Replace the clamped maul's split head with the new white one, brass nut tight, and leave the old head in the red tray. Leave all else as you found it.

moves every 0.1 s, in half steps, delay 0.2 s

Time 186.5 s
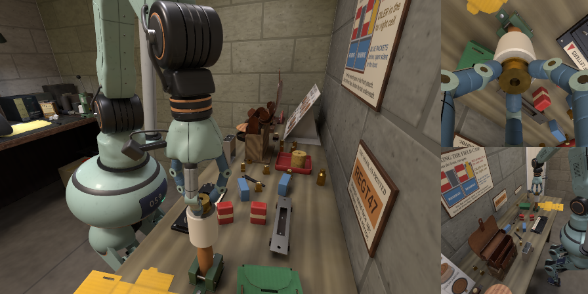C524 R489556322500600500503500600031t500477647i521512647m479511647e446449383

R498500501500526500500t500511495i487492493m516492492
R498500501500558500500i486492493m516492492
R498500501500592500500t500511495i486493493m516491492
R498500501500606500500t500513494i484492492m517490491
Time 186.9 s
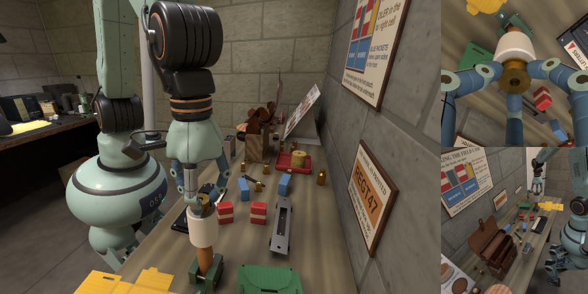C524 R489557322500600500515500599028t500479647i520511646m481511647e446449383

R500500500500606500500t500514493i482491491m519489490
R500500500500608500500t500514493i481491490m520488489
R500498500502608499500
R500498500502608499500
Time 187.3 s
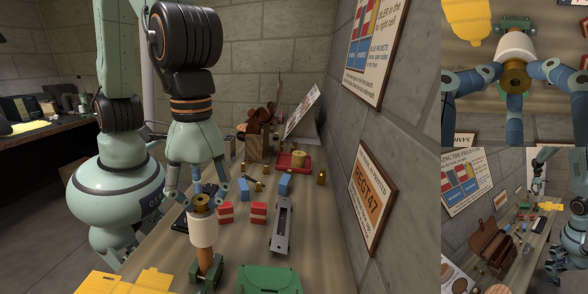C524 R488557322500600500581500558027t500479646i520511646m481511646e446449383

R500500500500610500500
R500498500500610500500
R500498500500608500500
R500500500500608500500m518487490
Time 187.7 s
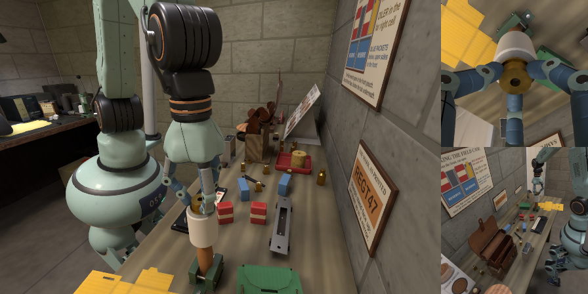C524 R488557322500600500598500479027t500479646i520511646m482511646e446449383

R500498500500608500500
R500498500500608500500
R500500500500606500500
R500500500500608500500
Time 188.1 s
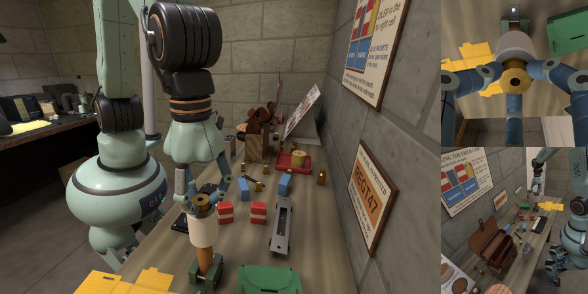C524 R488557322500600500551500414027t500479646i520510646m481510646e446449383

R500500500500610500500
R499498498500608500500
R499498498500606500500
R500500500499606498500i481493491
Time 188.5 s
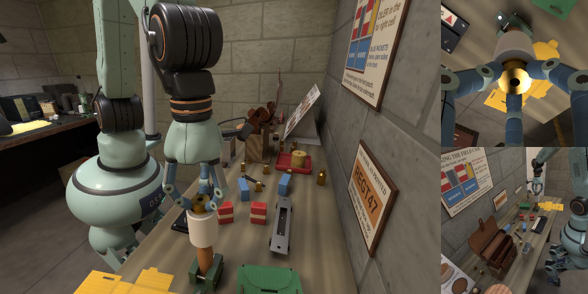C524 R489557322500600500471500404027t500479646i519510646m481510646e446449383

R500500500499608498500
R499498498500610500500
R499498498500608500500
R498500501500610500500
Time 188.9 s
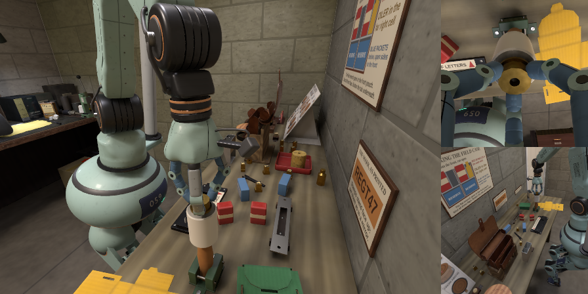C524 R489557322500600500411500455027t500479646i519511646m481510646e446449383

R498500501500610500500
R498500501500608500500
R498500501500602500500
R498500501500562500500
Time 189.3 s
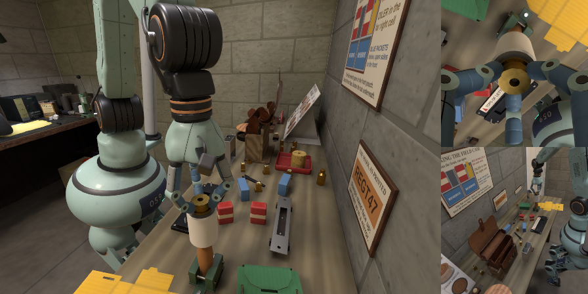C524 R489557322500600500407500536027t500479646i519511646m481510647e446449383

R500498500500522500500
hold
Rt500513495i484493493m516490492
Rt500510496i487495494m514492493
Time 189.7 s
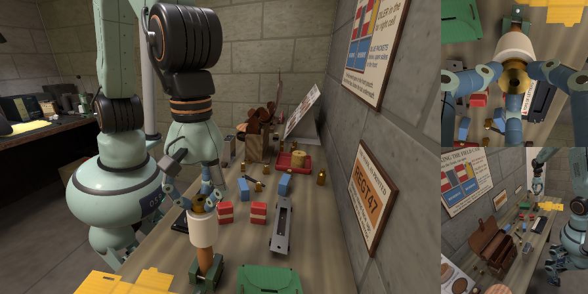C524 R489557322500600500427500568027t500479646i519511646m481510647e446449383

hold
R498498501
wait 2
R498498501500498500500t500505498i493497497m507496497
R498498501500494500500t500500499i499500500m501500500
R498498501500492500500t500498500i502501500m498501500
R500498500500482500500t500496500i504502500m497502500
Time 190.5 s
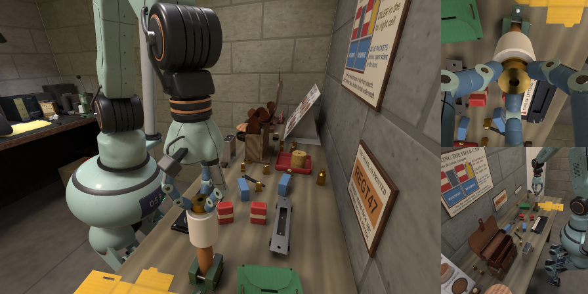C524 R488557322500600500426500567028t500478646i519511646m480510647e446449383

R500500500500446500500
R500500500500410500500m498502500
R500500500500396500500m498502500
R500500500500392500500t500499500
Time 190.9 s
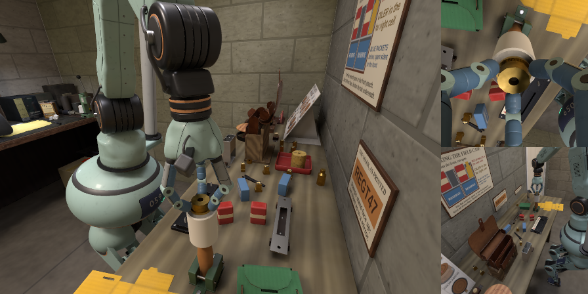C524 R488557322500600500409500542036t500474647i522513646m477511647e446449383

R500500500500392500500
R500500500500392500500m500501500
R500500500500392500500i501501501
R500500500500390500500
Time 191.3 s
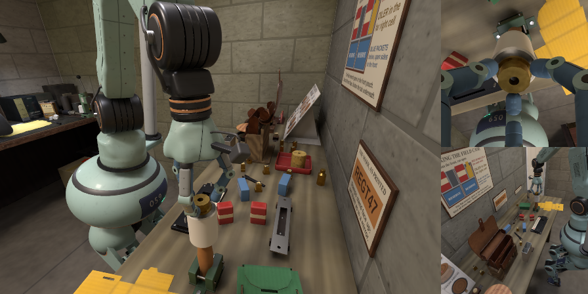C524 R488557322500600500408500462038t500473647i523513646m476513647e446449383

R500500500500390500500
R500500500500392500500
R500500500500392500500
R500500500500392500500
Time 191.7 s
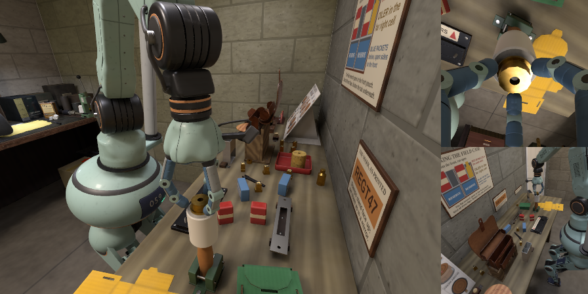C524 R488557322500600500467500406039t500473647i524514647m476513647e446449383

R500500500500392500500
R500500500500390500500
R500500500500390500500
R500500500500392500500
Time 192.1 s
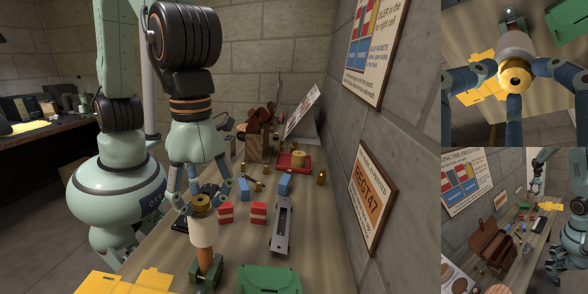C524 R488557322500600500547500412039t500473647i524514647m476513647e446449383

R500500500500392500500
R500500500500392500500
R500500500500392500500
R500500500500390500500
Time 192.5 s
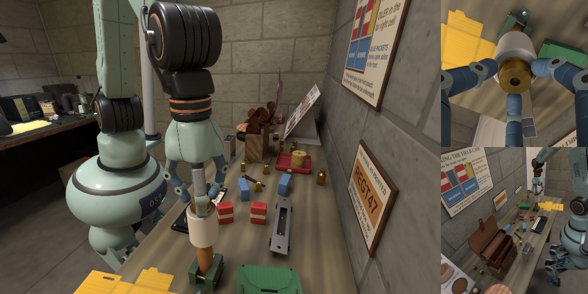C524 R488557322500600500597500475039t500473647i524514647m476513647e446449383

R500500500500392500500
R500500500498392501500
R500500500498390501500
R500500500500390500500t500505500i495497500m505497500
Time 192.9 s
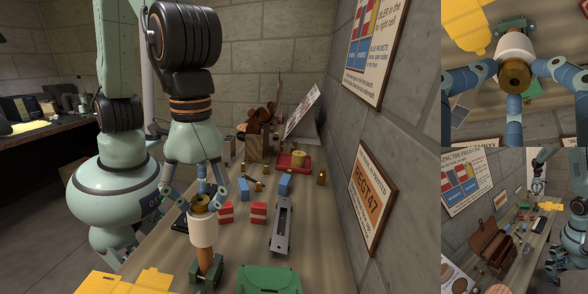C524 R488557322500600500584500555039t500473647i524514647m476513647e446449383

R500500500500390500500
R500500500500400500500t500505500i495497500m505497500
R500500500500442500500t500505500i495497499
R500500500500484500500t500503499i496497498m505499498
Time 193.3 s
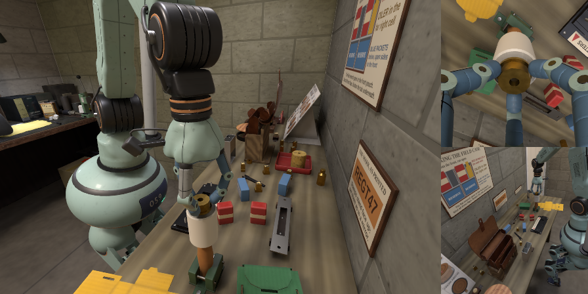C524 R488557322500600500516500599032t500476647i520512647m479511647e446449383

R500500500500510500500t500508496i489493494m513494494
R500500500500526500500t500511495i486491493m517492492
R500500500500560500500
R498498501500592500500i486493493m514492493
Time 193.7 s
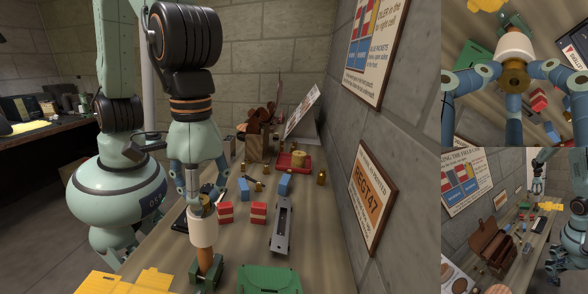C524 R488557322500600500506500600029t500478646i519511647m480511647e446449383

R498498501500604500500i484493493m514490493
R498498501500608500500t500512495i482492492m516489492
R498498501500608500500t500514494i481491490m518488490
R500500500500606500500i480490489m519488489
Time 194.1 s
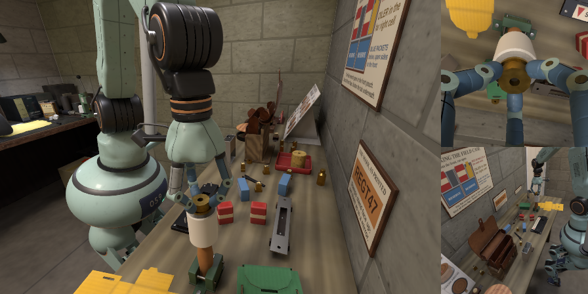C524 R488557322500600500568500573028t500478646i519510647m481511647e446449383

R500500500500608500500
R498498501500610500500
R498498501502610499500
R497498499502608499500
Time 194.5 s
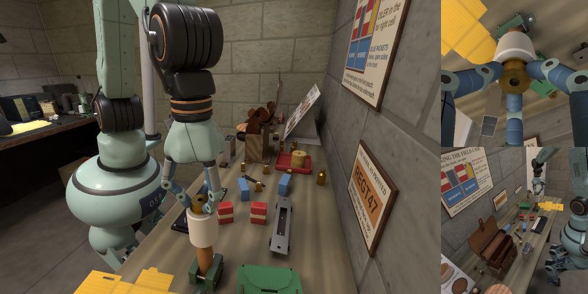C524 R488557322500600500600500500027t500479646i519510646m481511647e446449383

R497498499500608500500
R500498500500610500500
R500498500500608500500i479491490m517487490
R498498501500606500500
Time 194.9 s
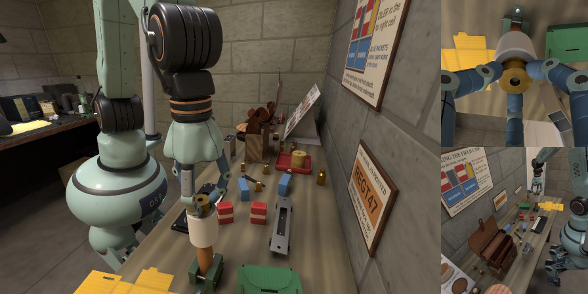C524 R488557322500600500567500426027t500479646i519510646m481511646e446449383

R498498501500608500500
R497498499500608500500
R497500499500608500500
R498500501500608500500
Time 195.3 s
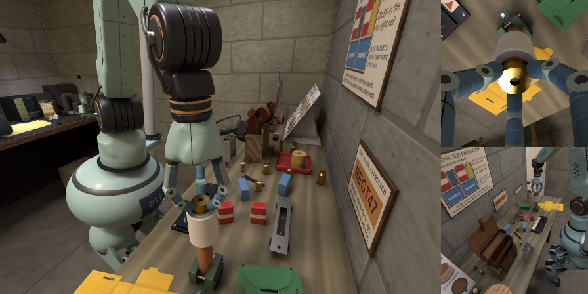C524 R489557322500600501492501400027t500479646i519511647m481511646e446449383

R498498501500610500500
R498498501500608500500
R498500501500610500500
R498500501500610500500
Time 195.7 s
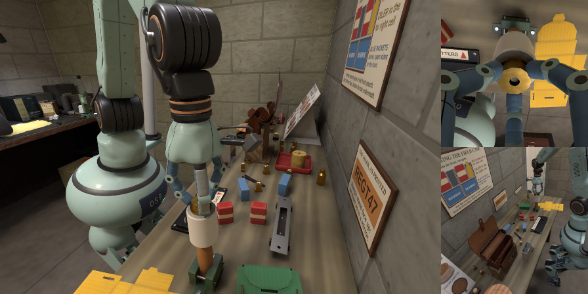C524 R489557322500600500422500438027t500478646i519510647m481511646e446449383

R498498501500608500500
R498498501500608500500
R498500501500608500500
R498500501501602502500
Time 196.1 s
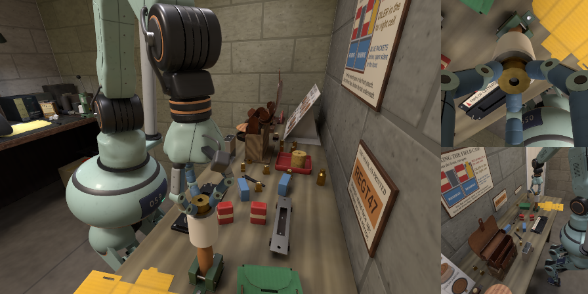C524 R488557322500600500401501515027t500478646i519510646m481510646e446449383

R500498500501564502500t500515493i480492490m518487490
R500498500500520500500
Rt500510496i486495494m512491494
R498498501500500500500
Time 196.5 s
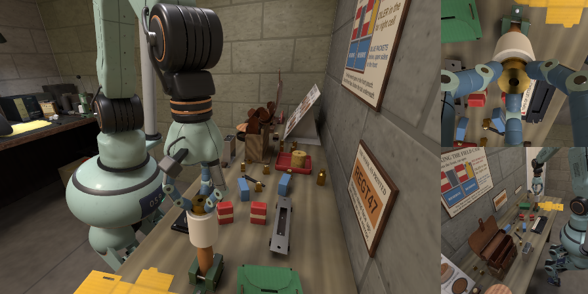C524 R488557322500600500427500568027t500478646i518511646m480510647e446449383

Rt500508497i489496496m510493496
R500500500500498500500t500503499i496499499m504498499
R500500500500494500500t500499500i501500500m500501500
R500500500500490500500t500497500i503501500m498501500
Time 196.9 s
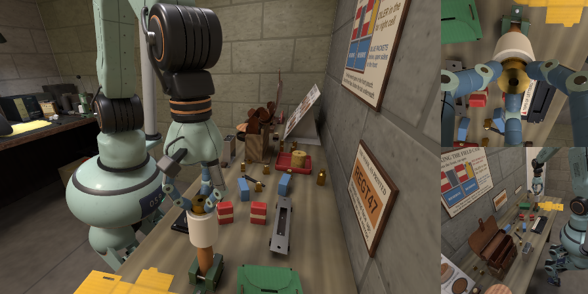C524 R488557322500600500427500568028t500478647i518511647m479510647e446449383

R500500500500482500500t500496499i504502499m497502499
R500500500500448500500m497502499
R500500500500410500500i502501500
R500500500500396500500t500499500i502501500m499502500
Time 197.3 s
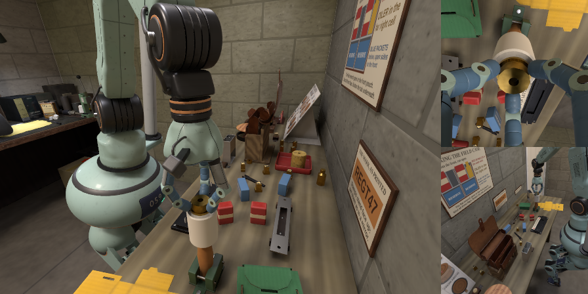C524 R488557322500600500418500557035t500474646i521512646m477511647e446449383

R500500500500390500500
R500500500500392500500t500500501
R500500500500390500500
R500500500500392500500
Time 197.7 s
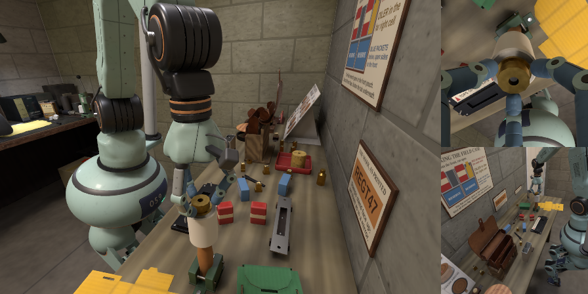C524 R488557322500600500402500481038t500473646i523514646m476513646e446449383

R500500500500392500500
R500500500500392500500
R500500500500390500500
R500500500500390500500
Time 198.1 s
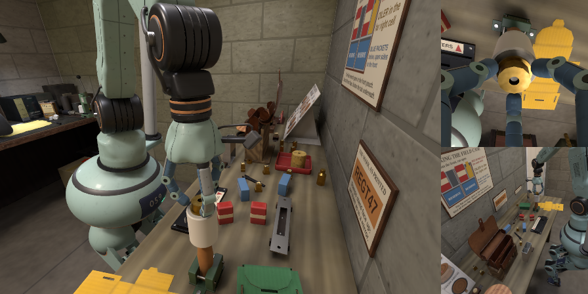C524 R488557322500600500447500415039t500473647i524514646m476513647e446449383

R500500500500390500500
R500500500500390500500
R500500500500390500500
R500500500500394500500
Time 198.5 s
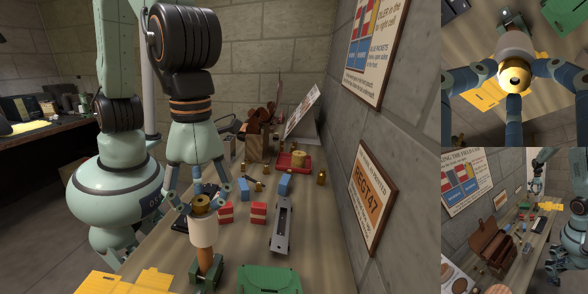C524 R488557322500600500528500404039t500473647i524514646m476513647e446449383

R500500500500392500500
R500500500500392500500
R500500500500392500500
R500500500498392501500
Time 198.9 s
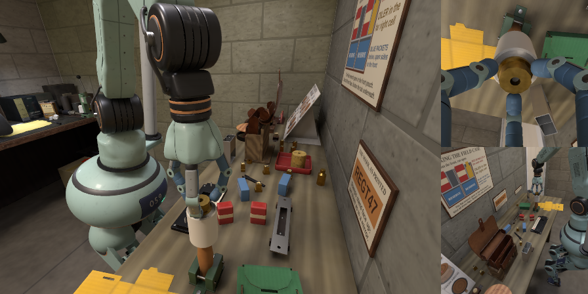C524 R488557322500600500590500456039t500473647i524514646m476513647e446449383

R500500500498390501500
R500500500500392500500
R500500500500390500500
R500500500500390500500
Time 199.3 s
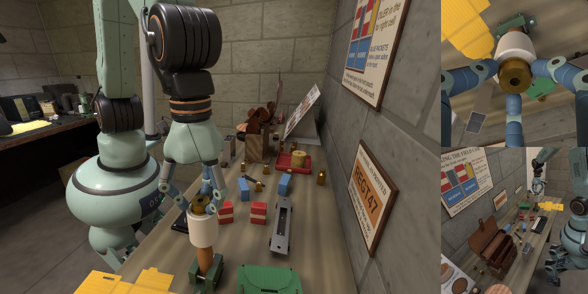C524 R488557322500600500593500536039t500473647i524514646m476513647e446449383

R500500500500392500500t500505500i496498500m504498500
R500500500498392501500
R500500500498400501500t500506500i496498500m505498500
R500500500500440500500t500506500i496498500m505498500
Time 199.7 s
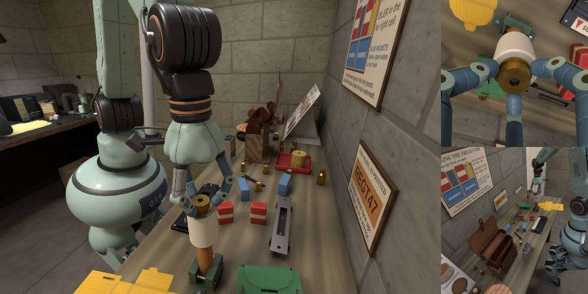C524 R488557322500600500536500593035t500475647i522513646m477513647e446449383

R500500500500486500500t500501500i496497500m501500500
R498500501500510500500t500503499i499499500m502499499
R499500503500524500500t500508496i492495496m510495495
R500500500500556500500t500514494i486492493m517491492
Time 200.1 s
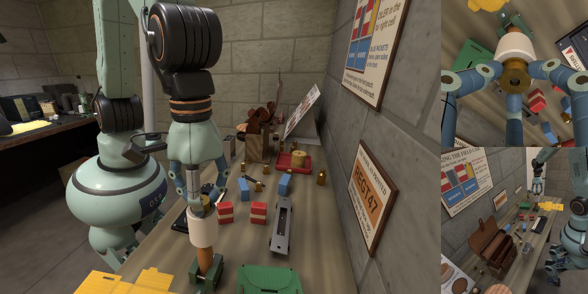C524 R488557322500600500502500600030t500478648i519512647m479512647e446449383

R500500500500586500500i486492493
R500500500500598500500t500514494i485492492m517490492
R500500500500602500500t500515493i483490491m518488491
R500498500500602500500t500516493i482490490m519488490
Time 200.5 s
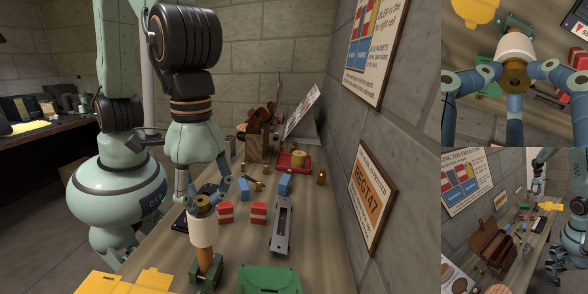C524 R488557322500600500549500587028t500479647i519511646m481512646e446449383

R500498500502600499500
R500500500502600499500m518488490
R500498500500600500500
R500498500500600500500
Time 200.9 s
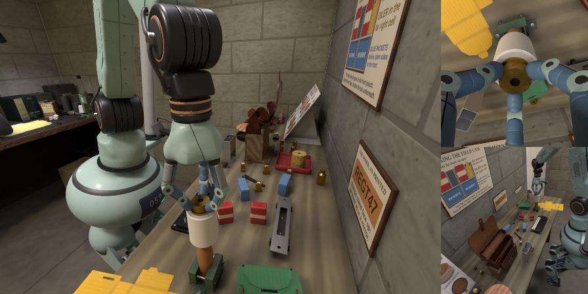C524 R488557322500600501596500528027t500479647i519511646m481512646e446449383

R500500500500602500500
R500500500500600500500
R499498498500600500500
R499498498500602500500
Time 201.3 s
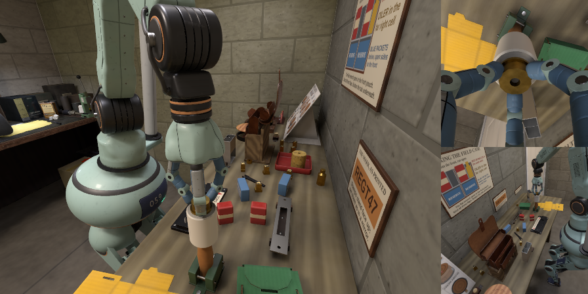C524 R488557322500600500589500454027t500479647i519511646m481511646e446449383

R499500498500600500500
R499500498500602500500
R497498499500602500500
R497498499500600500500i481491490m517487490
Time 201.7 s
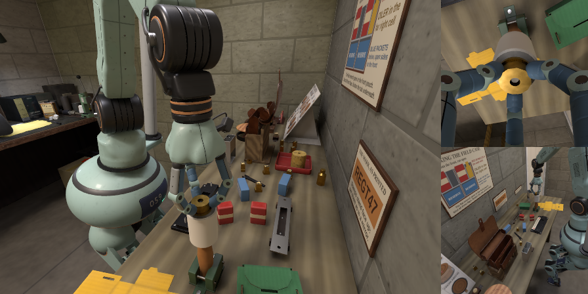C524 R489557322500600500531500405027t500479647i519511646m481511646e447449383

R497500499500602500500
R497500499500602500500
R497498499500600500500
R497498499500600500500
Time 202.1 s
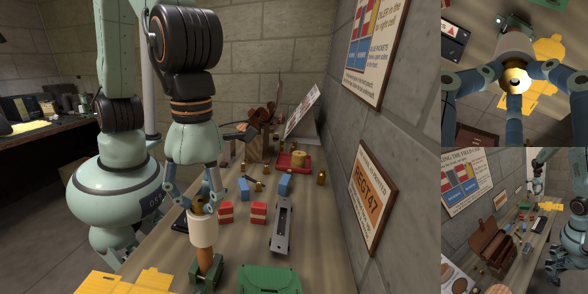C524 R489557322500600500456500410027t500479647i519511646m481511646e447449383

R498500501500602500500
R498500501500602500500
R498498501500602500500
R498498501500602500500
